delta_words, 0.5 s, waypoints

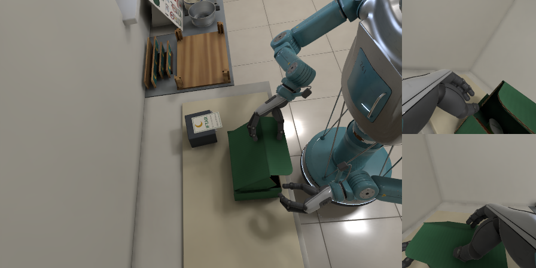R 89 802 441, -5 70 -71, -100 -2 5, 61, tips 16 9 125, 22 84 125, 5 85 125. L 128 877 276, -83 28 48, 50 0 87, 18, tips 16 -31 124, 21 -65 125, 4 -63 125. Base. Camera 1001, -14 85 50, 99 16 0

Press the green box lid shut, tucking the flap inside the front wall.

R left 3 down 21 near 1 tipnear 1 tipleft 22 close 15t499509500i499494500m499495500 L right 7 near 28 tipaway 0 close 1t499500500i500501500m500500500 B500500500
